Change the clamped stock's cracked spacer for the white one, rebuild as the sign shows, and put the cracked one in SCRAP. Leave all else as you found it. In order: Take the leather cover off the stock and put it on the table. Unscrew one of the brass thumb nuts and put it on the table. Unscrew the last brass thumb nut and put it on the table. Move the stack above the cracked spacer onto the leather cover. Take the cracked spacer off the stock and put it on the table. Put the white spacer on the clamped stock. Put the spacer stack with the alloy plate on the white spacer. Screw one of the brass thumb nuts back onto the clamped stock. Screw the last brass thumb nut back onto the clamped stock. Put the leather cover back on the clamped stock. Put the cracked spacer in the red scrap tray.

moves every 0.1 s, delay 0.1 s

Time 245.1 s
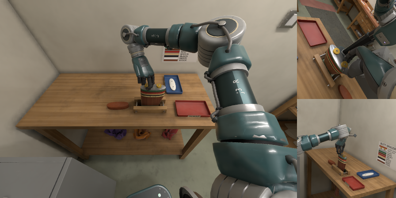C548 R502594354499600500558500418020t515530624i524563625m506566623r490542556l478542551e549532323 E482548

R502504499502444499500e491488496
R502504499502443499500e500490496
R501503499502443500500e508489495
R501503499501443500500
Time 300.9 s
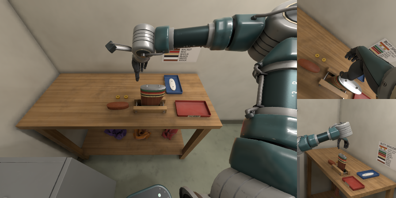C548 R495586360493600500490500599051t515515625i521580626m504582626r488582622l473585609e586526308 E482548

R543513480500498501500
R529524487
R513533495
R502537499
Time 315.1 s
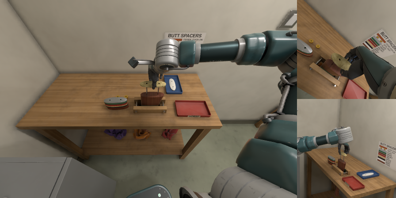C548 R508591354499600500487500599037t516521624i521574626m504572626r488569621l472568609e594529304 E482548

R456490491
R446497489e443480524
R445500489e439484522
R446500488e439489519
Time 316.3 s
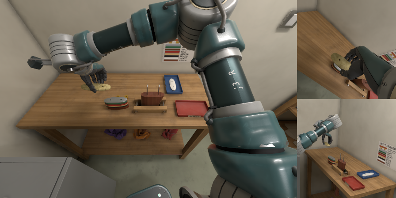C548 R443587342501600500487500599037t515521624i521574625m504572626r488569621l472568609e532517316 E482548

R458530491
R470541493e460541503
R481549496e473557510
R491554498e483566512
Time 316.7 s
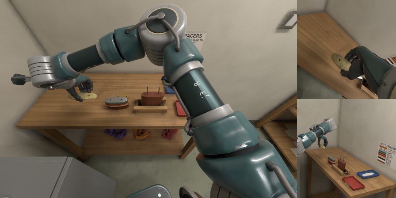C548 R426601339501600500487500599037t515521624i521573625m504572626r488569621l472568609e514527316 E482548

R497556499500500501500e489568509
R500555499e494567505
R501553499
R502541499e494554496
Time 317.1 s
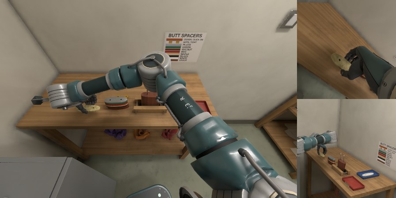C548 R424627339501600500487500599037t515521624i521573625m504572626r488569621l472568609e510558320 E482548

R502528499e497547495
R503518500500501501500e498531495
R502510500e494517495
Re494510496
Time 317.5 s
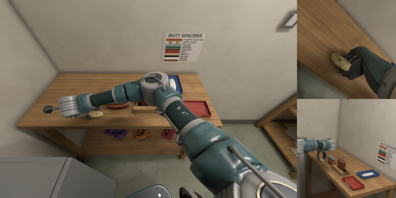C548 R424636339500600500487500599037t515521624i521573625m504572626r488569621l472568609e511570320 E482548

R501501499
R501501499
hold
Rt500514497i500493499m500495499r500499500
Rt500505500i500498500m500498500
Rt500499500i500501500m500501500r500501500l500501500
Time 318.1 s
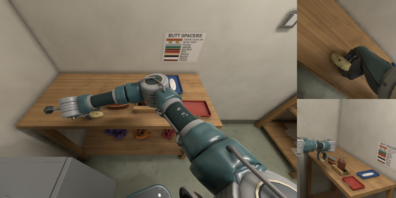C548 R424636339500600500487500599038t515520624i521574626m504572626r487569621l472568609e511572319 E482548

Rt500499500i500501500m500502500r500502500l500502500
Rt500499500i500502500m500502500r500503500l500503500
R502501499t500498500i500503500m500503500r500503500l500503500
Rt500494500i500505500m500507500r500507500l500507500
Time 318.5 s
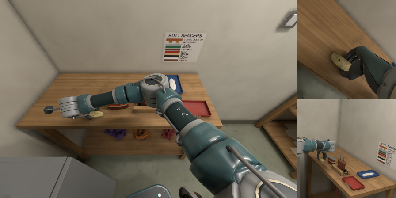C548 R424636339500600500487500599041t515519624i521576626m504574625r487572621l472571609e511572319 E482548

Rt500492500i500505500m500509500r500509500l501509500
Ri500503500m500508500l501508500
Rt500495500m500506500l500506500
R502498499t501499500i500499500m500502500r500499500l500502500
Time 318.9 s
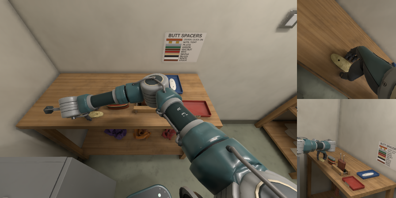C548 R424636339500600500487500599054t515512624i521580626m504581625r487580621l473580609e511572319 E482548

R502486499t501503500m500501500r500499500e495506497
R502471500t501512499i500495499m500497500e497500499
R502458499500501500500t501519498i500492499m500494500e495488500
R502448499500502500500t499500500i500501500m500496500e493472501
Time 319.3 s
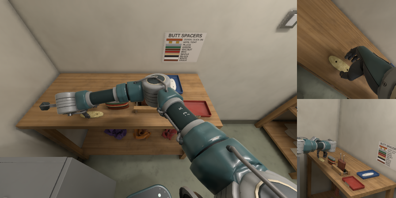C548 R424625339500600500488500599042t516521624i521575625m504580625r487579621l472581609e512570320 E482548

R503443499500506500500
R505443501500511500500t499490501i500504500
R510446504500514500500i500501500
R518449507499514500500e495457496
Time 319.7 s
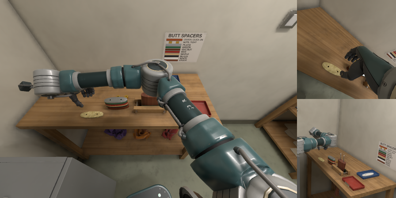C548 R426602340500600501501499600048t515515624i521579625m504578625r487579621l473581609e511556321 E482548

R529457512499514500500e508461500
R539465518500515500500e517475503
R546480522500515500500e521480504
R550491525500514500500e527486505
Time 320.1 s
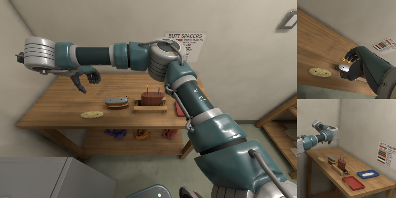C548 R438587346500600500520500598049t515515624i521579625m504579625r487579621l473581609e517544322 E482548

R552497525500514500500e528495506
R552500525499514500500e527494504
R551501525499514500500e526492502
R551500525500514499500e524491500
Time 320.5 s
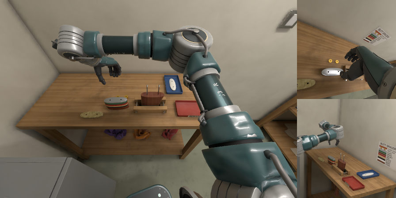C548 R459586357500600500540500591049t515515624i521579625m504579625r487579621l473581609e532538324 E482548

R552501525500515499500e523492499
R552501526500515500500e522497499
R552501526500514500500
R552500526500514500500
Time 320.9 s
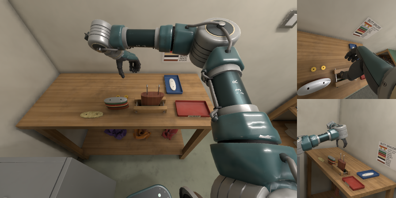C548 R480586368500600500559500581049t515515624i521579625m504579625r487579621l473581609e546534324 E482548

R552500525500514500500
R552501525500515500500
R552501525500515500500
R552501525500514499500
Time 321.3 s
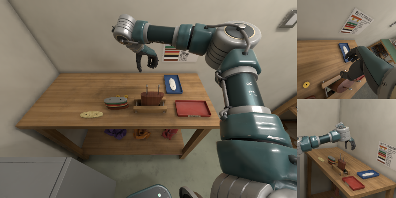C548 R502586379499600499575501566049t515515624i521579625m504579625r487579621l473581609e558535323 E482548

R552500525500514499500
R552501525500514500500
R552503525501514500500
R551506525501515500500
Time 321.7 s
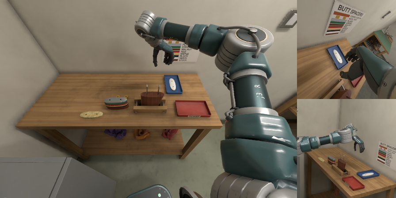C548 R523586390499600499587501549049t515515624i521579625m504579625r487579621l473581609e566537321 E482548

R548516523500515500500
R543528520500514500500
R533540515500514500500
R523549510500514500500
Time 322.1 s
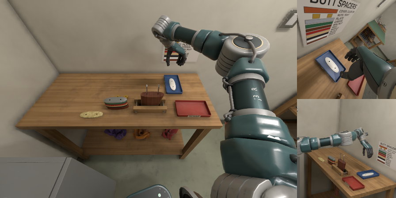C548 R542594400499600499596501529049t515515624i521579625m504579625r487579621l473581609e567542322 E482548

R513555504500514500500
R507555501501513500500
R503548499501509500500
R502537498500504500500
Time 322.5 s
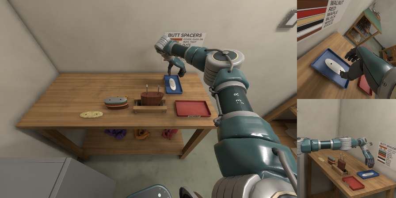C548 R547619403499600500600501509049t515515624i521579625m504579625r487579621l473581609e561556325 E482548

R501520497
R501507497500501500500
hold
hold
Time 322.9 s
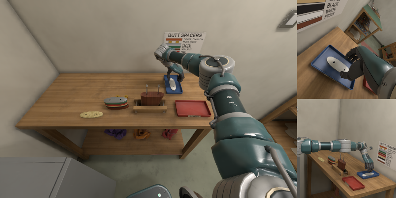C548 R547624402500600500600500507049t515515624i521579625m504579625r487579621l473581609e559558325 E482548

R502512498
R502523498500501500500
R502524498
R502517498
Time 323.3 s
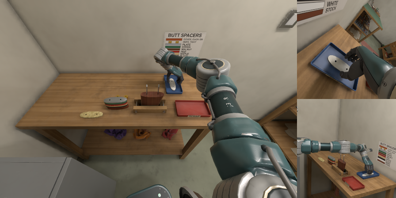C548 R547631402500600499600500506049t515515624i521579625m504579625r487579621l473581609e557562325 E482548

R502512497
R502510497
R502506497
Rm500502500
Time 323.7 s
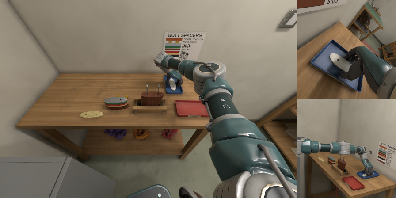C548 R547634403500600500600500506048t515515624i521579625m504577625r487579621l473581609e557564326 E482548

R502504498500500500500
hold
hold
R502502497m500503501
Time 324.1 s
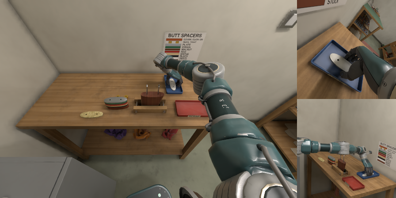C548 R547634403501600500600499506048t515515624i521579625m504578625r487579621l473581609e556565326 E482548

R502501497
hold
hold
Rt500505500i500495500m500496500r500495500l500494500
hold
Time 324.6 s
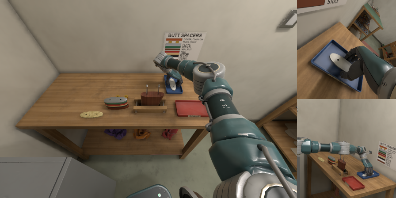C548 R547634403501600500600499506049t515515624i521579625m504578625r487579621l473581609e556564326 E482548

Rt500505500i500495500m500495500r500495500l500494500
Rt500504500i500495500m500495500r500495500l500494500
Rt500504500i500495500m500495500r500495500l500494500
Rt500499500i500495500m500501500r500495500l500495500
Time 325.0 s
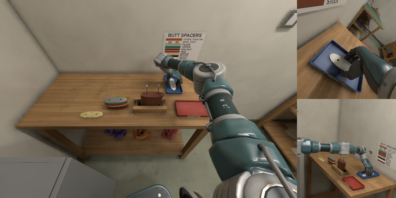C548 R548634403501600500600499506040t515519625i521575625m504573625r487573621l472574609e556564326 E482548

Rt500504500i500499500m500500499l500499500
Rt501508498i500498499m500499499
R500500498
R501497498i500496499m500497500l500499500
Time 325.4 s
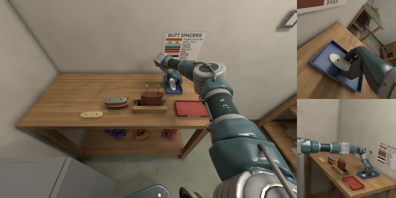C548 R547634403501600500600499506039t515519625i521574626m504573625r487569621l472570609e557564326 E482548

R501492497t500506499
R502486497
R502481497
R502478498
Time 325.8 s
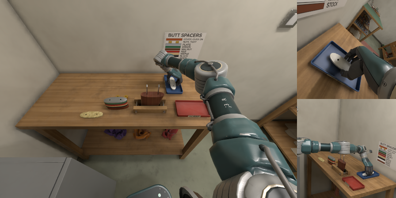C548 R547631402500600500600500506038t515520624i521574625m504573625r487569621l472569609e558562325 E482548

R501482498
R501491498
hold
hold
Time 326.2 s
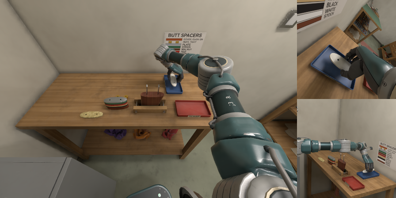C548 R547624403500600500600500506038t515520624i521574625m504573625r487569621l472569609e559559325 E482548

R502488498500497500500
R501474498500492500500
R501459497500484500500
R500451495500476499500
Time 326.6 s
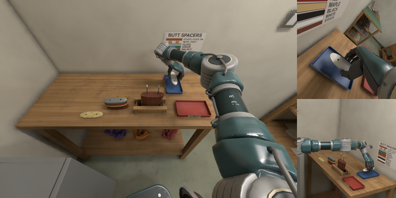C548 R547619403500600500599500511038t515520624i521574625m504573625r487569621l472569609e561556325 E482548

R497448492500473499500
R493450487500472499500
R486456479500472499500
R480463470500473499500t499506499m500497499
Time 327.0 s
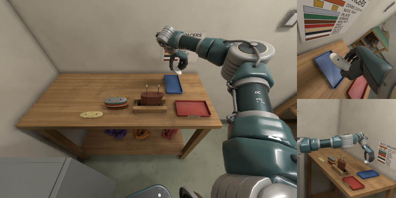C548 R544595399502600499586499552038t515520624i521574625m504573625r487569621l472569609e578542318 E482548

R475475463500473500500
R472486459499472500500
R470495458499472499500e512495492
R470499457500473499500
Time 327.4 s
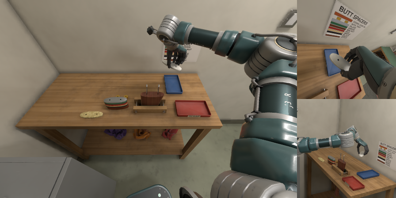C548 R535586386503600500562499579038t515520624i521574625m504573625r487569621l472569609e586539313 E482548

R469501456500473499500
R470501456499473499500
R470501456499473500500
R471501458500473501500
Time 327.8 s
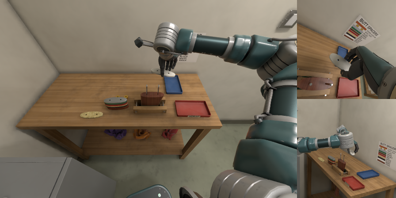C548 R521586368505600501526498597038t515520624i521574625m504573625r487569621l472569609e592538309 E482548

R477505466500479500500
R484509476499485500500
R492511487499492501500
R498510495500497501500
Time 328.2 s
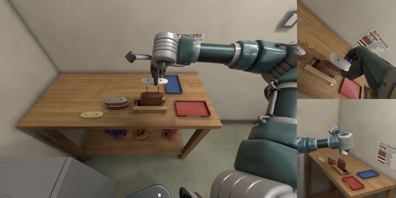C548 R510589353504600502492498600038t515520624i521574625m504573625r487569621l472569609e594540308 E482548

R501507499
hold
hold
hold
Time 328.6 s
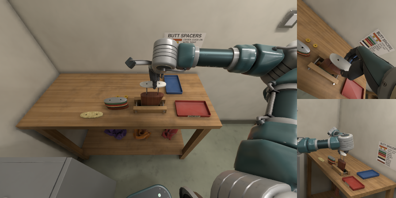C548 R510591353504600502491498600038t515520624i521574625m504573625r487569621l472569609e594541308 E482548

R502501502499502499500
R501502504498504498500
R500505504499504498500
R501507501e491497506
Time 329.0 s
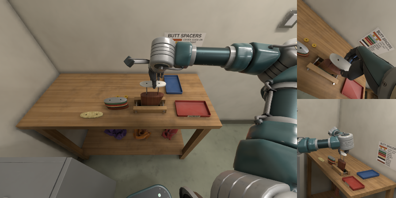C548 R510591354506600500495500600038t515520624i521574625m504573625r487569621l472569609e592540309 E482548

R502506499500500500500
hold
hold
hold
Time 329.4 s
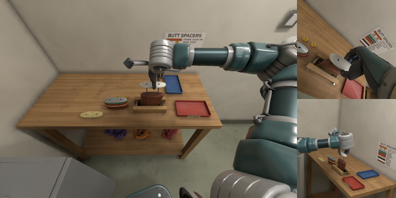C548 R510593354506600500495500600038t515520624i521574625m504573625r487569621l472569609e592539309 E482548

R502502499
R502504499
R502504499500501500500
hold
hold
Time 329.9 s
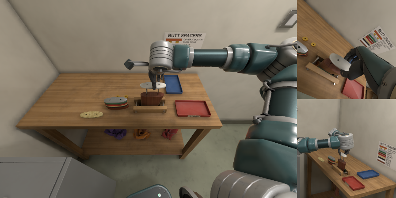C548 R510594354506600500496500600038t515520624i521574625m504573625r487569621l472569609e592540310 E482548

hold
R501502499
R501504499
R501506499
R501506499
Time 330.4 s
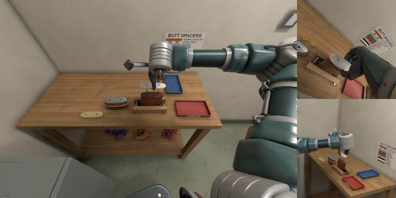C548 R510595354506600500496500600038t515520624i521574625m504573625r487569621l472569609e591540310 E482548

Rt501507500
hold
hold
hold
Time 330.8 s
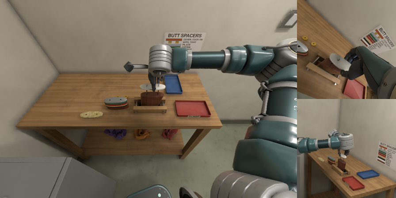C548 R510596354506600500496500600038t515520625i521574625m504572625r487569621l472569609e591541310 E482548

R502507498498498501500
R502514497496497502500
R502521497
R501524497498499501500
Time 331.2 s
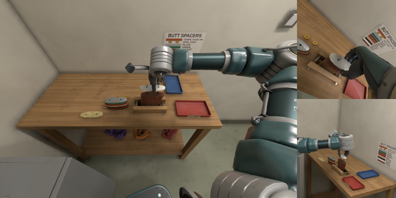C548 R510599354505600498494503600038t515521625i521574625m504573625r487569621l472569609e592542310 E482548

R501523497
R501517498
R501510498
hold
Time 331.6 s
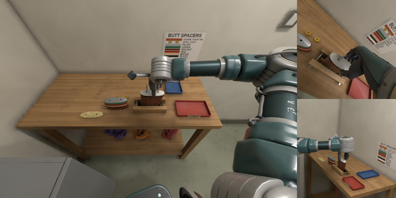C548 R510607353504600496493504600038t515521625i521575625m504573625r487569621l472569609e592546310 E482548

hold
hold
Rt500503500i500497500m500498500
Rt500501500i500500501m500499500
Rt500499500i500501500m500501500r500501500l500501500
